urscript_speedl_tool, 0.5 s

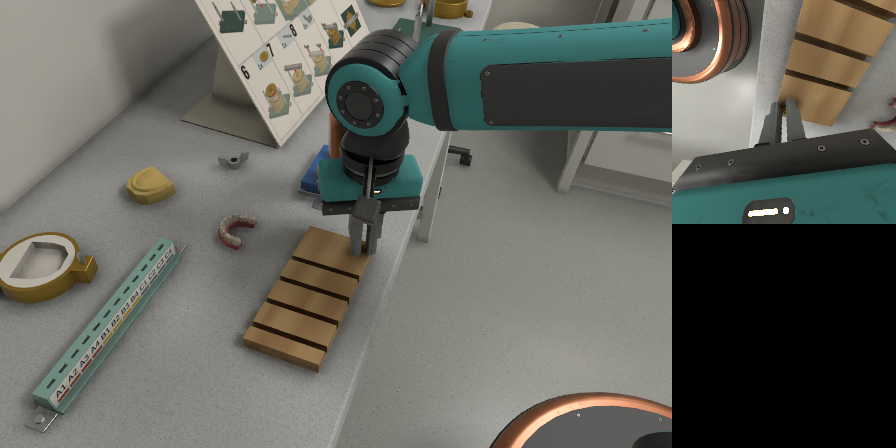R 47 491 468, 0 100 -1, -99 0 -12, 8. Camera 522, 2 70 71, 100 -3 0

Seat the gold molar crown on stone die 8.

speedl(in_tool([-0.051, 0.006, -0.069, 0.00, 0.00, 0.55]), a=5)
rq_move(240)
